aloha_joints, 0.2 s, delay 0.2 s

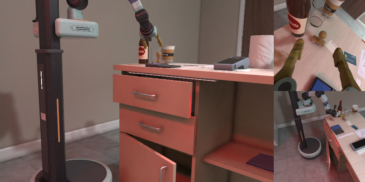R joints 58 60 93 80 55 24, 402 -203 894, 76 32 -57, 47 -87 15, 72. Torso joints 741. Camera -666 -1103 859, 72 68 -16, 69 -72 1
[1.009, 1.041, 1.615, 1.391, 0.967, 0.414, 0.72, 0.741]

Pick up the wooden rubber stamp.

[0.880, 1.130, 1.604, 1.711, 0.899, 0.465, 0.72, 0.741]
